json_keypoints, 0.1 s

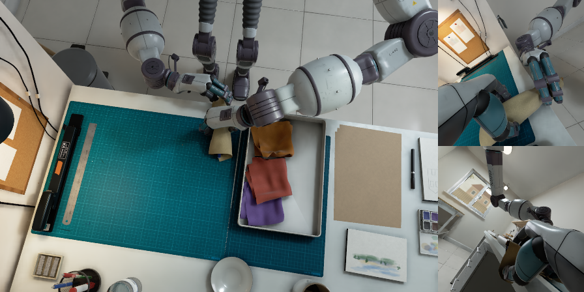R 466 33 -3, 20 75 -63, 15 61 78, 33, tips 21 32 153, 29 85 154, 6 86 155. L 583 45 27, 0 3 -100, -8 100 3, 40, tips 22 -28 153, 30 -88 154, 6 -89 154. Base. Camera 952 77 1038, -29 -3 -96, -14 99 1
{"right": {"points": [442.5, -57.5, 71.9, 462.2, 16.8, -23.9, 469.9, 49.1, 17.2], "thumb": [21.3, 32.0, 152.8], "index": [29.4, 84.6, 154.4], "middle": [5.9, 86.0, 154.7]}, "left": {"points": [583.1, 41.5, 146.7, 581.0, 74.5, 27.6, 585.9, 14.8, 26.0], "thumb": [22.0, -27.9, 152.6], "index": [29.6, -87.6, 154.2], "middle": [6.0, -88.9, 154.4]}, "base": [0.0, 0.0, 0.000]}

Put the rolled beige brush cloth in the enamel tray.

{"right": {"points": [442.7, -56.3, 71.6, 462.9, 20.0, -22.4, 470.8, 50.5, 18.1], "thumb": [21.3, 33.0, 152.8], "index": [29.4, 84.2, 154.4], "middle": [5.8, 84.5, 154.5]}, "left": {"points": [583.4, 41.5, 146.6, 581.4, 74.4, 27.5, 586.2, 14.9, 25.9], "thumb": [21.9, -27.7, 153.4], "index": [29.6, -87.2, 154.1], "middle": [5.9, -88.8, 154.5]}, "base": [0.1, 0.0, 0.000]}
